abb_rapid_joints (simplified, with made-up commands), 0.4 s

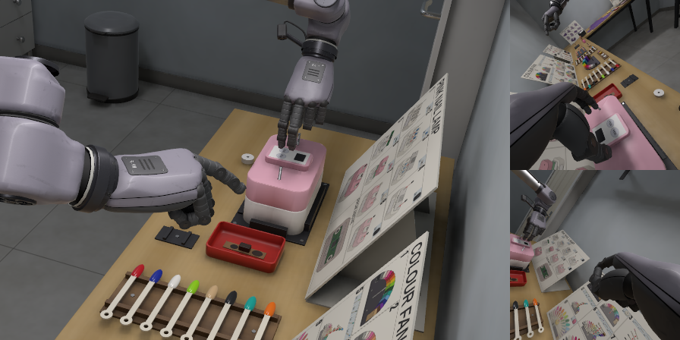R joints -34 23 127 66 -38 -53, 329 -200 293, 35 33 -88, 64 60 48, 0, tips 32 78 95, 26 110 122, 5 41 64, -11 37 59, -27 36 54. L joints -6 21 93 58 -87 -90, 327 296 162, -1 0 -100, -2 100 0, 68, tips 15 -6 124, 24 -89 126, 5 -89 125, -11 -40 66, -27 -38 59. Torso joints 700. Base. Camera 540 -787 759, -21 82 -53, 95 30 10
T_ROB_R: MoveAbsJ [-33.7,23.4,126.9,65.8,-37.7,-52.8], v10, fine, tool0;
T_ROB_R: g_MoveTo 0.0;
T_ROB_R: Set_thumb [32.5,77.8,94.8];
T_ROB_R: Set_index [26.4,110.1,121.8];
T_ROB_R: Set_middle [5.0,40.5,63.8];
T_ROB_R: Set_ring [-11.2,37.4,58.6];
T_ROB_R: Set_little [-26.8,36.0,54.3];
T_ROB_L: MoveAbsJ [-6.1,20.8,93.2,57.6,-86.6,-89.6], v10, fine, tool0;
T_ROB_L: g_MoveTo 67.9;
T_ROB_L: Set_thumb [14.7,-5.7,124.5];
T_ROB_L: Set_index [24.3,-88.7,125.6];
T_ROB_L: Set_middle [5.0,-88.5,125.4];
T_ROB_L: Set_ring [-11.3,-40.2,65.9];
T_ROB_L: Set_little [-27.1,-37.7,59.4];
Set_torso [699.7];
Set_base [0.0,0.0,0.0];

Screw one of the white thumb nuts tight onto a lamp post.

T_ROB_R: MoveAbsJ [-33.9,24.4,126.9,66.2,-37.1,-52.5], v40, fine, tool0;
T_ROB_R: Set_thumb [32.4,78.6,94.7];
T_ROB_R: Set_index [26.7,110.2,121.7];
T_ROB_R: Set_middle [5.0,40.5,63.7];
T_ROB_R: Set_ring [-11.1,37.2,58.4];
T_ROB_R: Set_little [-26.7,36.0,54.2];
T_ROB_L: MoveAbsJ [-6.0,20.3,93.2,57.2,-86.7,-89.7], v40, fine, tool0;
T_ROB_L: Set_thumb [14.8,-5.6,124.4];
T_ROB_L: Set_index [23.9,-88.8,125.6];
T_ROB_L: Set_ring [-11.4,-40.3,65.4];
T_ROB_L: Set_little [-27.1,-37.7,59.5];
Set_base [0.0,-18.5,0.0];
